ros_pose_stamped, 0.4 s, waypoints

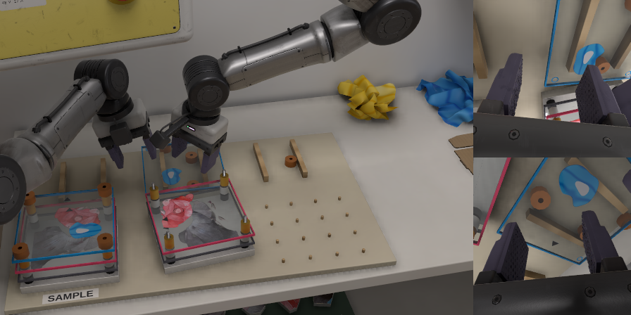R 165 -206 890, 14 12 -98, 76 62 19, 56. L 217 -103 884, -6 -25 -97, -21 -94 25, 56. Base. Camera -801 46 1628, 76 -26 -60, -33 -94 0
right_pose: {position: {x: 0.1651, y: -0.2062, z: 0.8898}, orientation: {x: 0.425, y: 0.900, z: 0.085, w: 0.039}}
right_gripper: {position: 0.0564}
left_pose: {position: {x: 0.2173, y: -0.1034, z: 0.8837}, orientation: {x: 0.986, y: -0.108, z: -0.017, w: 0.127}}
left_gripper: {position: 0.0560}
base: {forward: 0.0000, left: 0.0000, turn_left: 0.000}

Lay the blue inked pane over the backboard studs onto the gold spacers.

right_pose: {position: {x: 0.1915, y: -0.2358, z: 0.8775}, orientation: {x: 0.156, y: 0.979, z: 0.132, w: 0.018}}
left_pose: {position: {x: 0.2285, y: -0.1354, z: 0.8611}, orientation: {x: 0.986, y: -0.086, z: -0.013, w: 0.141}}
base: {forward: -0.0001, left: -0.0001, turn_left: 0.000}
